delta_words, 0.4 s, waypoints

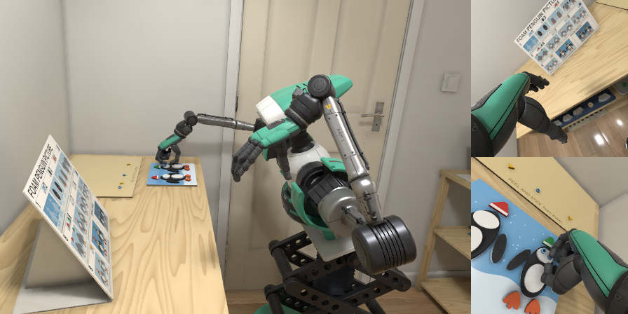R -250 543 1589, 8 100 2, -99 9 -14, 4, tips 18 33 107, 18 60 107, 7 43 74, -10 41 66, -21 39 60. L 80 289 822, -1 100 0, 99 1 13, 96, tips 15 12 123, 21 -106 124, 4 -106 125, -13 -107 122, -28 -104 102. Base. Camera 561, 2 29 96, 100 -7 0

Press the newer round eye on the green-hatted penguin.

R right 1 up 1 tipright 1 open 1t500500500i499502503m500500500r500500500l500500500 L left 1 away 1
